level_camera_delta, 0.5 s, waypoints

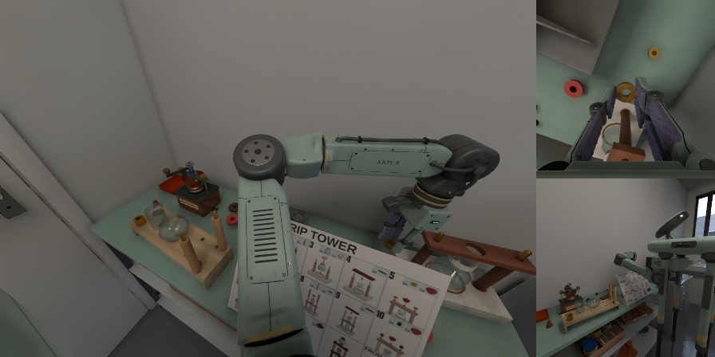R 326 400 286, -8 100 0, 0 0 100, 26. Base. Camera 1347, 0 58 82, 100 0 0

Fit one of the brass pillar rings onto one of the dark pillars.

R592426481500504500489 B500500500
